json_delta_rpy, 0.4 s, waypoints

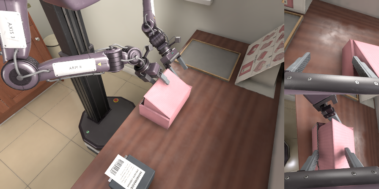R 413 16 111, 49 37 -79, 85 -1 52, 66. L 459 165 79, 78 -12 -62, -1 -98 17, 110. Base. Camera 628 -494 679, -34 54 -77, 85 52 -1

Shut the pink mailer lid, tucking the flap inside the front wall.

{"right": {"position": {"x": -6.3, "y": 0.5, "z": -23.8}, "rotation": {"roll": 0.0, "pitch": 0.2, "yaw": 0.3}}, "left": {"position": {"x": -3.2, "y": 0.4, "z": -7.4}, "rotation": {"roll": 1.9, "pitch": 1.0, "yaw": -0.1}}}
